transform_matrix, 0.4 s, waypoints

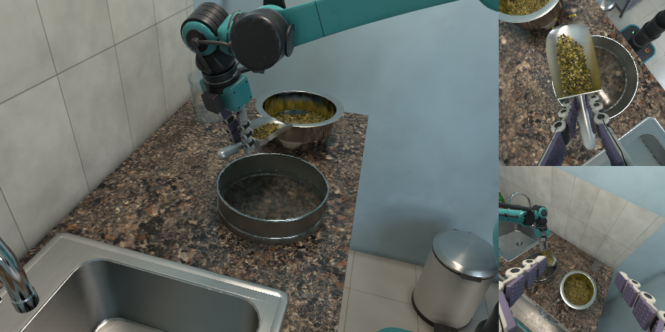R 446 -262 577, 81 28 -51, 38 -92 9, 116. L 680 62 177, -17 -25 -95, -91 41 5, 16. Camera 462 721 599, 24 -79 -57, -95 -30 1
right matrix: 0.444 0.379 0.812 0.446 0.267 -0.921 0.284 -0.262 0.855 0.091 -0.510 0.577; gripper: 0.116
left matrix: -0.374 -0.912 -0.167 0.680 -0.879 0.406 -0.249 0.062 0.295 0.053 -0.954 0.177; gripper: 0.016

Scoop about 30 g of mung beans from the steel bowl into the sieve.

right matrix: 0.444 0.378 0.812 0.446 0.268 -0.921 0.283 -0.262 0.855 0.092 -0.510 0.577
left matrix: -0.483 -0.875 -0.033 0.692 -0.875 0.483 -0.020 0.154 0.033 0.019 -0.999 0.171; gripper: 0.000
